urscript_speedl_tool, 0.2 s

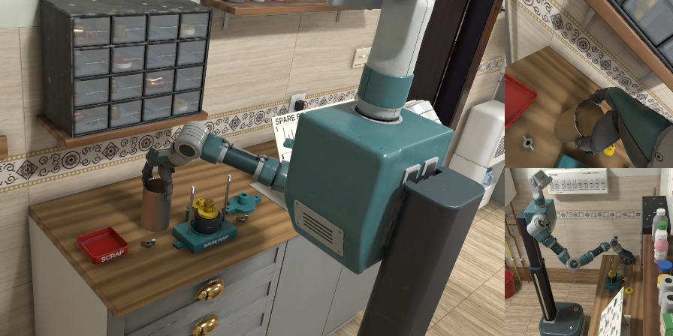R -143 750 1214, 0 100 1, -68 -1 74, 72, tips 15 6 124, 24 92 126, 6 93 125, -10 43 56, -22 42 51. Base. Camera 1721, 7 47 88, 99 -15 0

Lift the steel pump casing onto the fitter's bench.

speedl(in_tool([-0.002, 0.000, 0.015, 0.00, 0.00, 0.00]), a=5)
rq_move(104)
set_thumb([0.000, 0.000, 0.000])
set_index([0.000, 0.000, 0.000])
set_middle([0.000, 0.000, 0.000])
set_ring([0.000, 0.000, 0.000])
set_little([0.000, 0.000, 0.000])
set_base([0.000, 0.000, 0.00])
